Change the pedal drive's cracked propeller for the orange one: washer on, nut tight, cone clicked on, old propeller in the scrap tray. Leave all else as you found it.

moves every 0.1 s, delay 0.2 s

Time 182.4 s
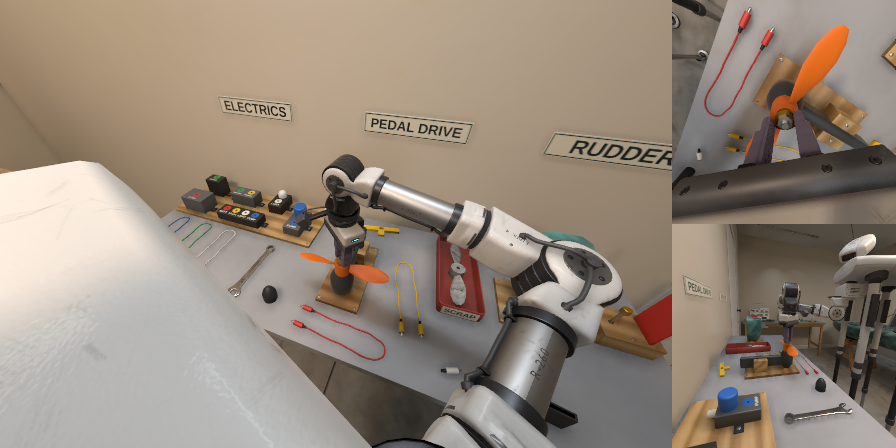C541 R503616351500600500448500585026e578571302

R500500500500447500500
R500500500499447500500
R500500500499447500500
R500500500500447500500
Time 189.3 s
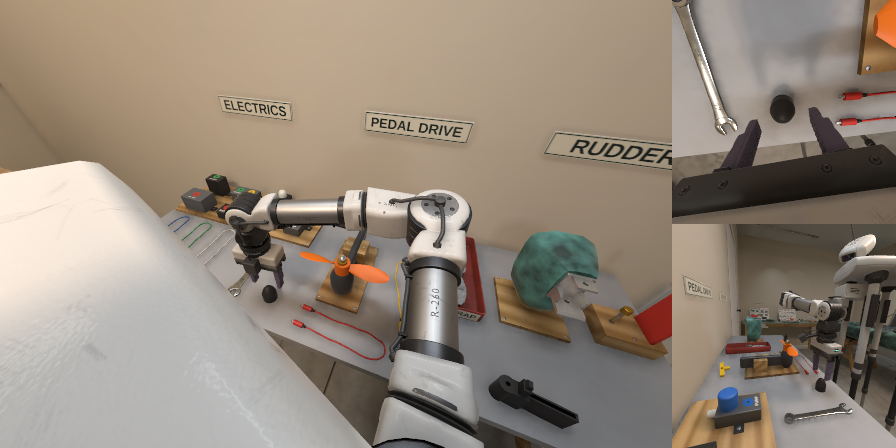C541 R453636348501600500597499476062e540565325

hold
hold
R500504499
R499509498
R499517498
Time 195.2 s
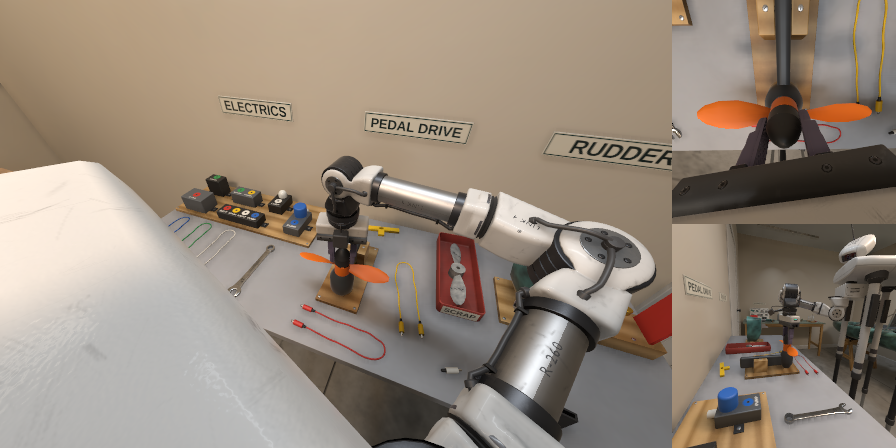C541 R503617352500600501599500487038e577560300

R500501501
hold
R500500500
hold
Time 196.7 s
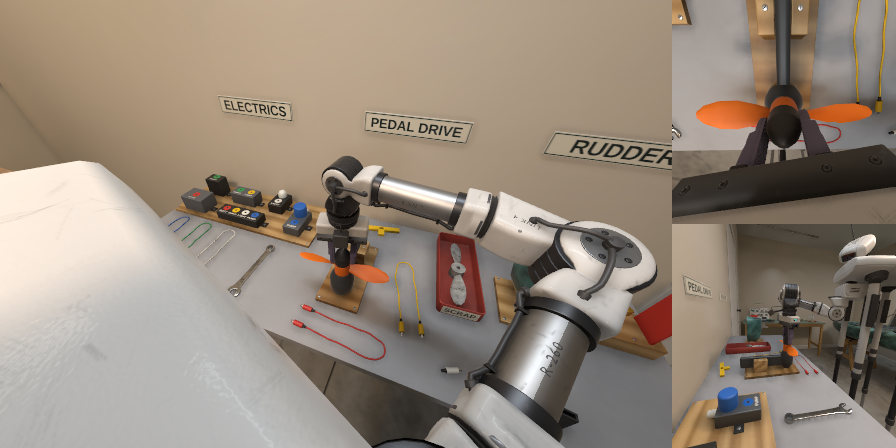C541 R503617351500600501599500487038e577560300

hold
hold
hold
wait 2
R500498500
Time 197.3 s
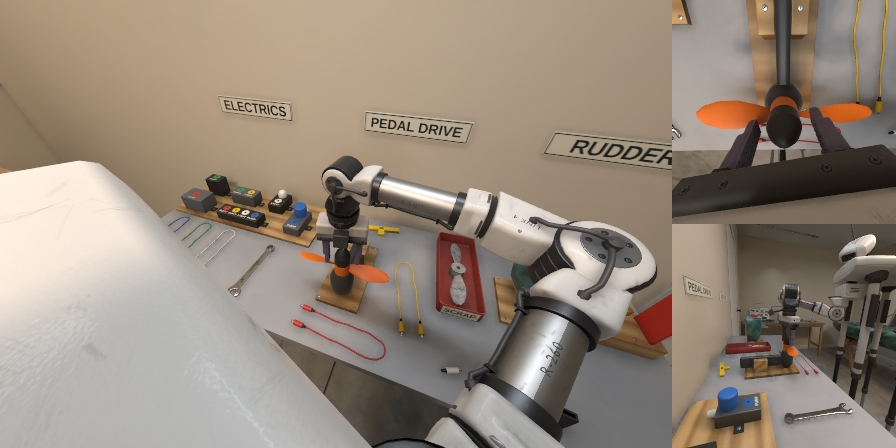C541 R503617351500600501599500487070e577560300

R500493500
R500486500
R500476500
R499468498
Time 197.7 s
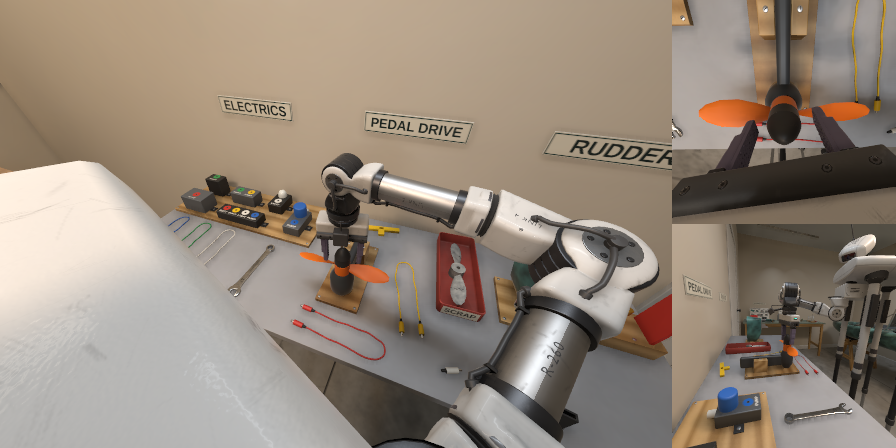C541 R503615351500600501599500487070e577560299

R497462494
R496462490
R495469487
R495479486
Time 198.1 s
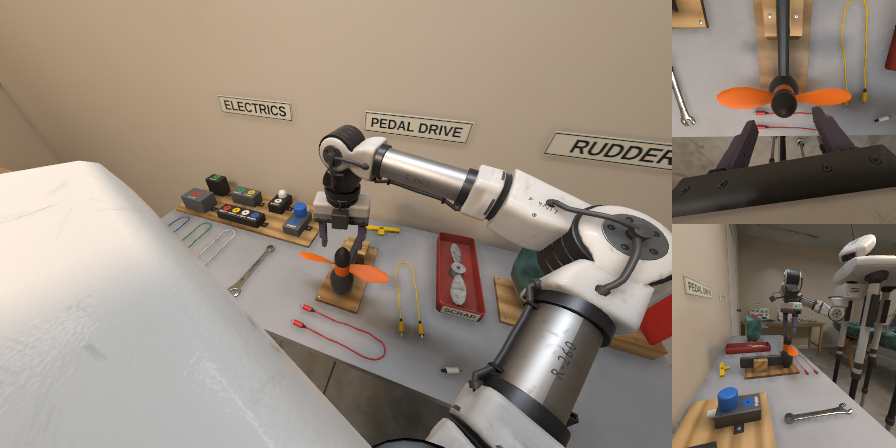C541 R502600350500600501599500487070e576553298

R496488489
R498494494
R499498498
hold
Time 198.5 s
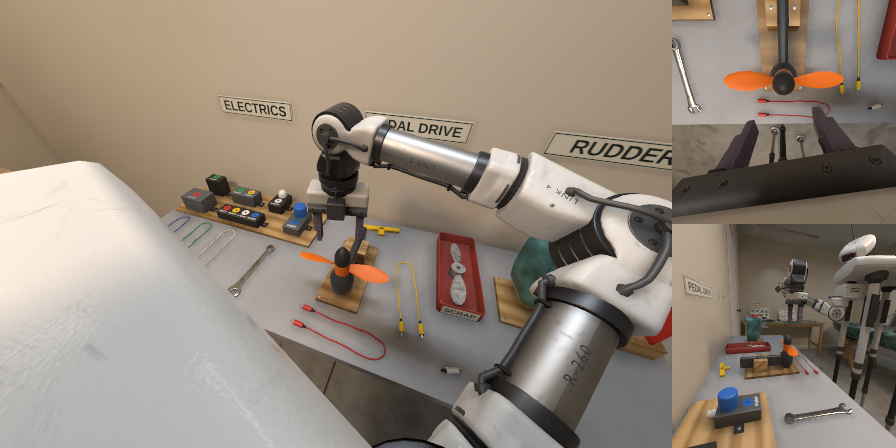C541 R500592344500600501599500487070e575548296

hold
R500500500
hold
hold
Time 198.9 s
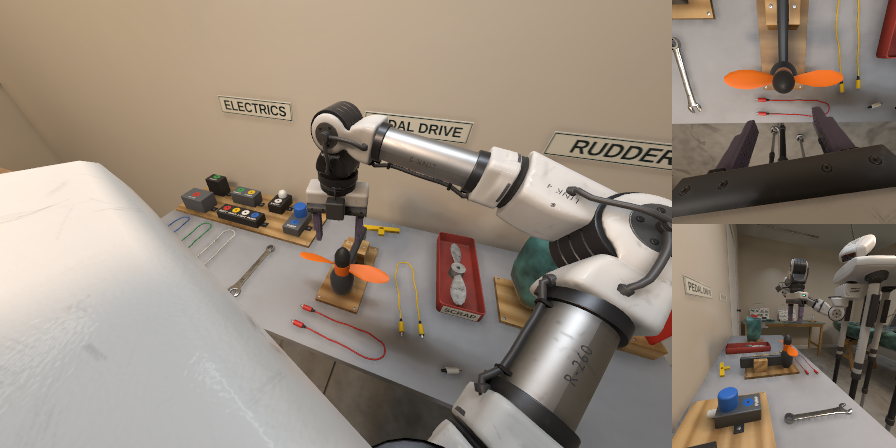C541 R500591344500600501599500487070e575547296

hold
hold
hold
hold
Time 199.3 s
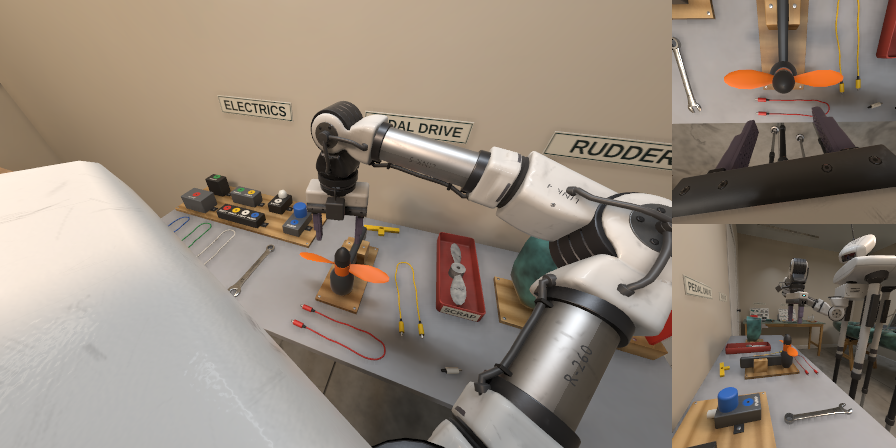C541 R500591344500600501599500487070e575547296

done
